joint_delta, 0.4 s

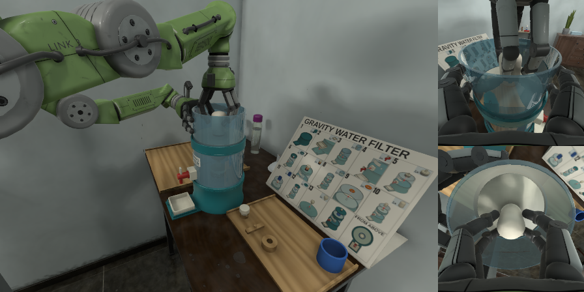R joints -21 4 85 18 128 137 -144, 533 -23 294, 0 0 -100, 39 -92 0, 38, tips 18 -27 147, 18 27 147, -18 27 146, -18 -27 147. L joints 8 0 32 65 118 -114 43, 530 14 282, 11 -98 -17, -99 -11 0, 126, tips 19 79 143, 18 -82 142, -18 -79 143, -18 76 144. Torso joints 785. Base. Camera 160 -473 471, 58 70 -42, 77 -64 1

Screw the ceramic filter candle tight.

R500501496500503496497475t500524491i500467486m500468487r500532487 L500500500500499501501500t500472507i499542509m499543508r499453506 B500500500
